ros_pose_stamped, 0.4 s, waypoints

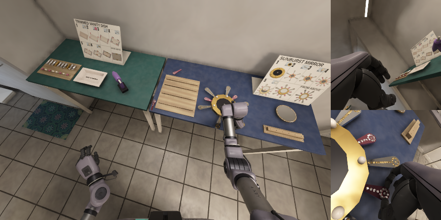R 458 -467 1, -7 28 -96, -24 -94 -26, 10, tips 15 30 109, 23 65 110, 5 45 63, -12 43 56, -28 41 51. L 261 400 144, 63 44 -64, -53 -37 -77, 34, tips 15 -22 125, 23 -72 125, 5 -72 125, -11 -40 66, -27 -38 59. Base. Head 0 66. Camera 220 0 786, 41 0 -91, 0 -100 0
right_pose: {position: {x: 0.4575, y: -0.4671, z: 0.0013}, orientation: {x: -0.983, y: 0.114, z: 0.049, w: 0.137}}
right_gripper: {position: 0.0099}
right_thumb: {thumb_x: 0.0151, thumb_y: 0.0302, thumb_z: 0.1088}
right_index: {index_x: 0.0225, index_y: 0.0649, index_z: 0.1101}
right_middle: {middle_x: 0.0050, middle_y: 0.0453, middle_z: 0.0626}
right_ring: {ring_x: -0.0118, ring_y: 0.0432, ring_z: 0.0555}
right_little: {little_x: -0.0279, little_y: 0.0407, little_z: 0.0507}
left_pose: {position: {x: 0.2608, y: 0.4000, z: 0.1435}, orientation: {x: -0.804, y: 0.418, z: -0.194, w: 0.376}}
left_gripper: {position: 0.0345}
left_thumb: {thumb_x: 0.0150, thumb_y: -0.0222, thumb_z: 0.1246}
left_index: {index_x: 0.0227, index_y: -0.0718, index_z: 0.1255}
left_middle: {middle_x: 0.0050, middle_y: -0.0715, middle_z: 0.1252}
left_ring: {ring_x: -0.0113, ring_y: -0.0397, ring_z: 0.0658}
left_little: {little_x: -0.0271, little_y: -0.0377, little_z: 0.0590}
base: {forward: 0.0000, left: 0.0000, turn_left: 0.000}
head: {pan: 0.001, tilt: 1.150}

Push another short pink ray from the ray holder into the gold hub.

right_pose: {position: {x: 0.4578, y: -0.4670, z: 0.0017}, orientation: {x: -0.982, y: 0.113, z: 0.050, w: 0.141}}
right_gripper: {position: 0.0122}
right_thumb: {thumb_x: 0.0152, thumb_y: 0.0292, thumb_z: 0.1088}
right_index: {index_x: 0.0225, index_y: 0.0660, index_z: 0.1102}
right_middle: {middle_x: 0.0050, middle_y: 0.0453, middle_z: 0.0635}
right_ring: {ring_x: -0.0118, ring_y: 0.0433, ring_z: 0.0554}
right_little: {little_x: -0.0276, little_y: 0.0407, little_z: 0.0507}
left_pose: {position: {x: 0.2609, y: 0.4000, z: 0.1436}, orientation: {x: -0.804, y: 0.418, z: -0.194, w: 0.376}}
left_gripper: {position: 0.0346}
left_thumb: {thumb_x: 0.0151, thumb_y: -0.0217, thumb_z: 0.1247}
left_index: {index_x: 0.0231, index_y: -0.0718, index_z: 0.1255}
left_ring: {ring_x: -0.0114, ring_y: -0.0397, ring_z: 0.0658}
left_little: {little_x: -0.0274, little_y: -0.0380, little_z: 0.0584}
base: {forward: -0.0002, left: 0.0002, turn_left: -0.001}
